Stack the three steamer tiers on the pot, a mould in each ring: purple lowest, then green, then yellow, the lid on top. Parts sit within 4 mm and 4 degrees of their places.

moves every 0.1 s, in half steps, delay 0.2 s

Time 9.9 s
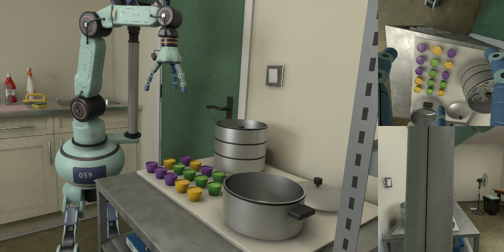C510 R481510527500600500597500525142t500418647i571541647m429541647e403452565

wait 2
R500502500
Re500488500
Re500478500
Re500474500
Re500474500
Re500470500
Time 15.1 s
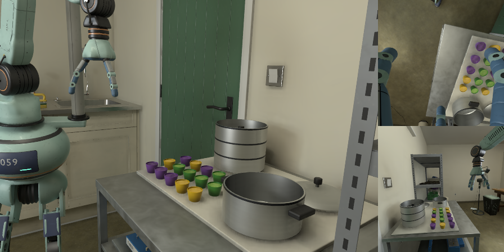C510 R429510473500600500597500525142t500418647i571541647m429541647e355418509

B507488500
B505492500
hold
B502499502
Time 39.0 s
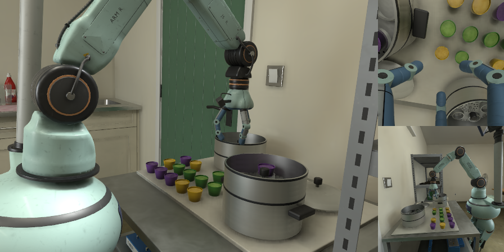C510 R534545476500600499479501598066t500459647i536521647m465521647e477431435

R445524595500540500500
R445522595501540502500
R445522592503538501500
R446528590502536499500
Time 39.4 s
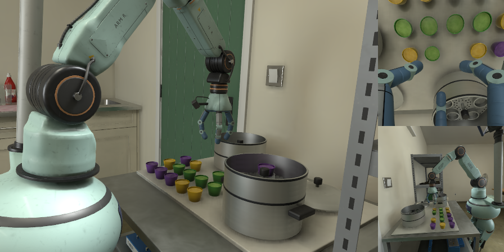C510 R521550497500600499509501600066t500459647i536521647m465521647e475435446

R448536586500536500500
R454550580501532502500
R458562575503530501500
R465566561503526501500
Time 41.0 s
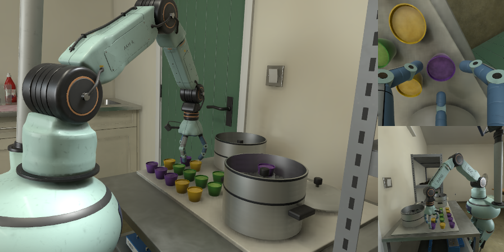C510 R503579528499600500550501587066t500459647i536521647m465521647e474457472

R500500500
hold
Rt500507500i496497500
Ri497498501
hold
Ri497498501
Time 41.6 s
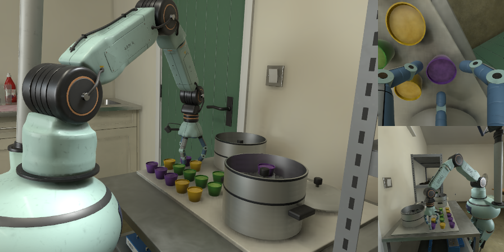C510 R503580528499600500550500587063t500462647i534520647m465521647e474457472

Ri496498500
Ri496498500
Ri496497500
Ri496497500
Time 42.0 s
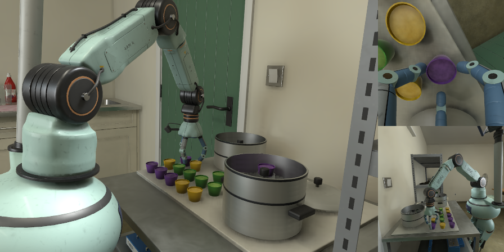C510 R503579528499600500550500587058t500466647i531518648m465521647e474457472

Ri496497500
Ri495497499
Ri495497499
Rt500501499
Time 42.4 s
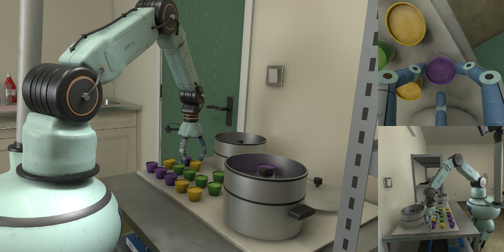C510 R503579528499600500550500587055t500466647i527516648m465521647e474457472

Rt500502499
R500498500t500503499
R502488499t500505499
R504474495
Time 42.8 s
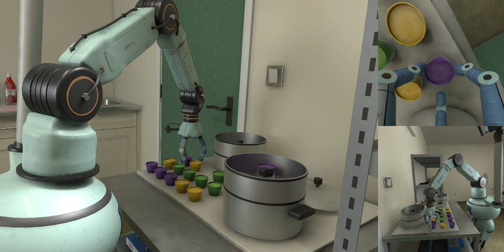C510 R503579528499600500550500587054t500465647i525515648m465521647e474457472

R509454485
R517438470
R529432453
R540434433
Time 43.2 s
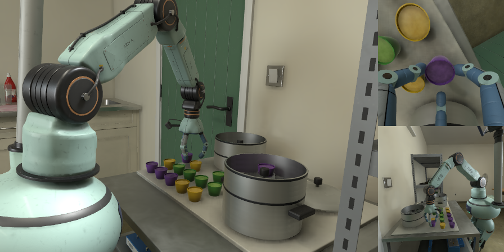C510 R504572526500600500550500587054t500466646i525516648m465521647e473451467

R548444419
R554456410
R556464409499502498500
R557464408
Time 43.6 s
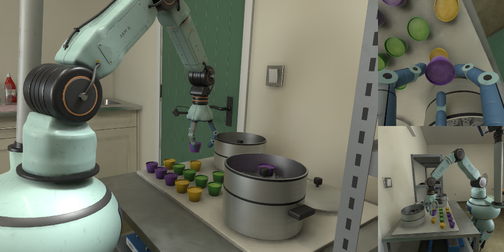C510 R513559510499600500550500587054t500466646i525516648m465521647e475440454

R556464407
R557464404498502501500
R556464407
R556464407
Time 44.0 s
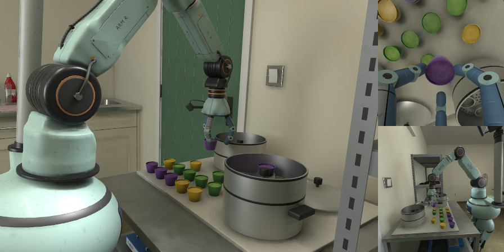C510 R526551490500600501551499586054t500466646i525516648m465521647e477433441

R557466408
R557466408
R555468408
R556472407499502498500
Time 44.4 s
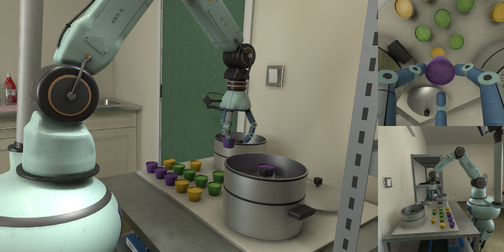C510 R539543469499600501551500586054t500466646i525516648m465521647e479430431

R556482407
R560494404
R560512404
R555524408498502501500
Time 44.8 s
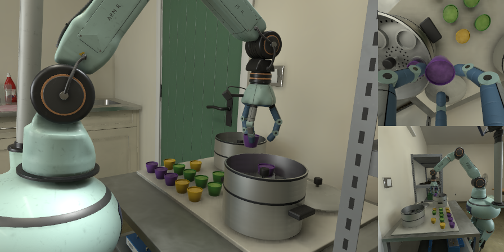C510 R551538448500600501552499585054t500466646i525516648m465521647e483430423

R549530418
R540530433
R527524454
R516516473
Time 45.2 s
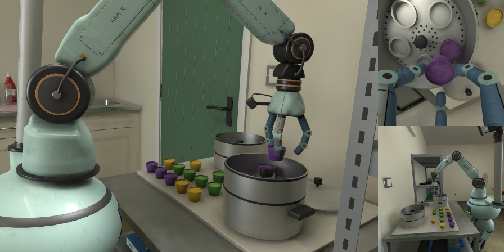C510 R563543429499600501553500585054t500466646i525516648m465521647e492436417

R507508488499500498500
hold
hold
hold
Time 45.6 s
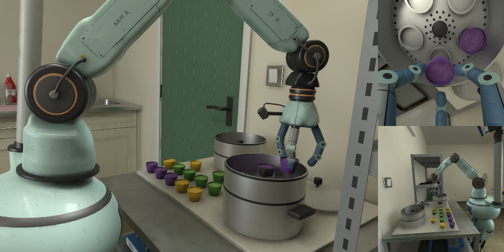C510 R566546423500600500553500585054t500466646i525516648m465521647e494437415

R500516500
R499534498
R499540498
R500536500
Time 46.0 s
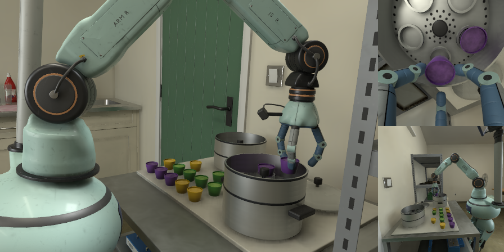C510 R566548423500600500553500585054t500466646i525516648m465521647e495438415

R500526500
R500516500
R500508500
hold
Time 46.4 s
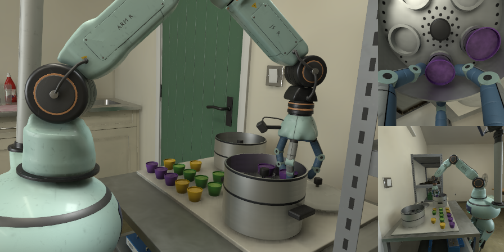C510 R566555423500600500553500585054t500466646i525516648m465521647e498441416

hold
Rt500499500i499498500
R500498500t500499500i500499500
R500496500t500498500i502501500m498501500
R500492500t500497500i504502500m496502500
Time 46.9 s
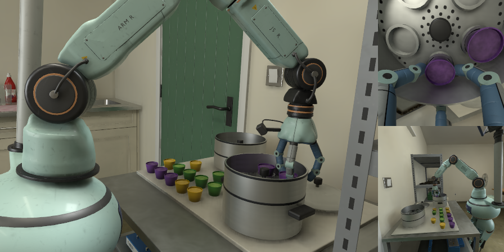C510 R566556423500600500553500585054t500466647i525516648m465521647e498441416

R500484500t500494500i511506499m495503500
R498472501i510505499m499501500
R497452502500502500500i507503499m503498500
R491438508500506500500t500499500
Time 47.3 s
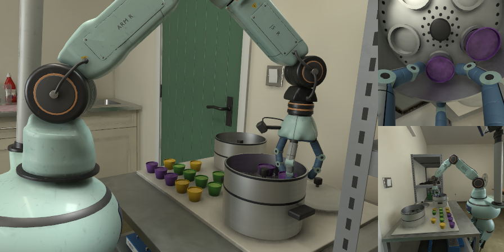C510 R566553423500600500553500585065t500461647i531520648m461523647e496439416

R474440522500514500500i500499499
R456452535500522500500
R438474552500530500500
R422494564500536500500
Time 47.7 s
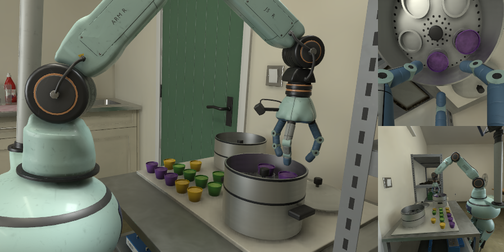C510 R562541427500600500559500581066t500459647i535521647m464521647e487432417

R416504569501540502500
R411508572501544502500
R412512571501544502500
R414514570501542502500
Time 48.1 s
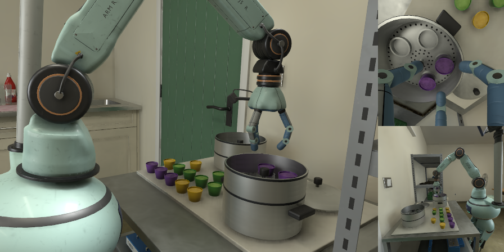C510 R545540441500600500579500561066t500459647i535521646m464521647e476426421

R416520569501542502500
R417528568500542500500
R416536569501542502500
R416540569501542502500
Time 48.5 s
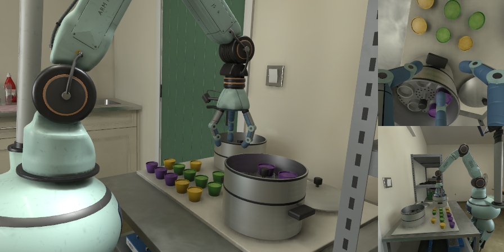C510 R526543456501600500595500532066t500459647i535521646m464521647e468423426

R419542566501540502500
R417542568501540502500
R416542566503542501500
R416542566503542501500
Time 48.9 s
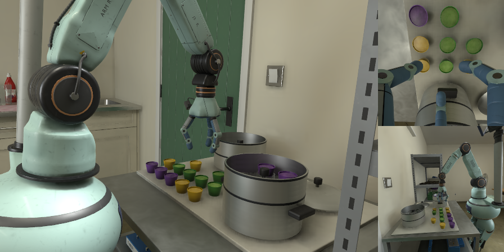C510 R508552471500600499600500502066t500459647i535521646m464521647e466425433

R419542566501540502500
R421542565501540502500
R420542568502540499500
R419542566500540500500
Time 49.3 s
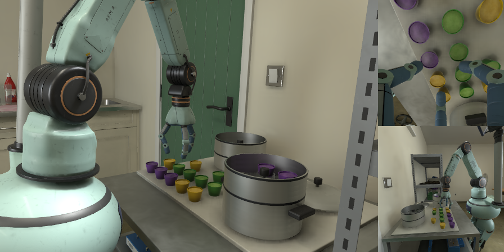C510 R489561485500600499596500471066t500459647i535521646m464521647e463428445

R428536558501536502500
R438532552503532501500
R457522537503522501500
R474514522501514502500
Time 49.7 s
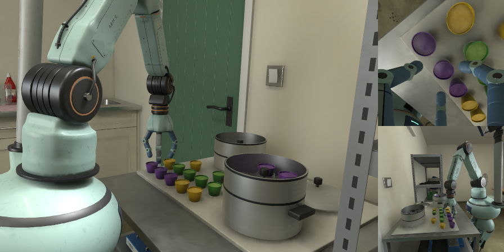C510 R472570499501600499584499445066t500459647i535521646m464521647e458434457

R488506510
hold
hold
hold
